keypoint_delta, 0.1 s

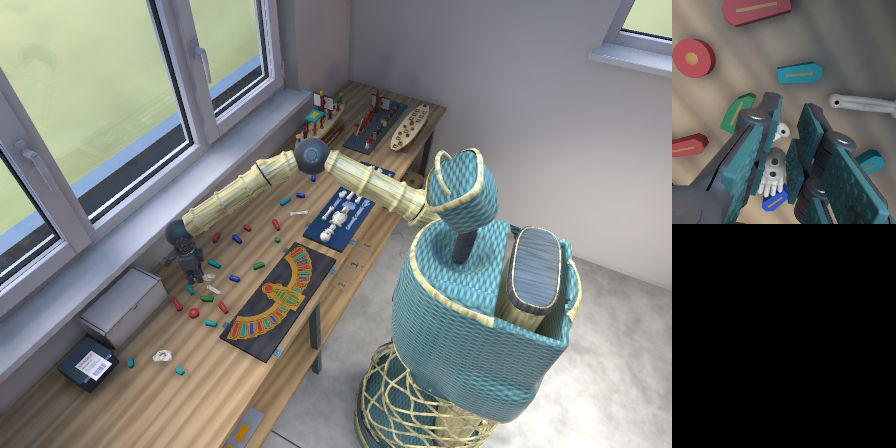R -481 1269 920, 0 100 0, -19 0 98, 16. Base. Camera 1348, 1 73 68, 100 -1 0

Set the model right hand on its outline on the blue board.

R501500501498500505500500496 B500500435
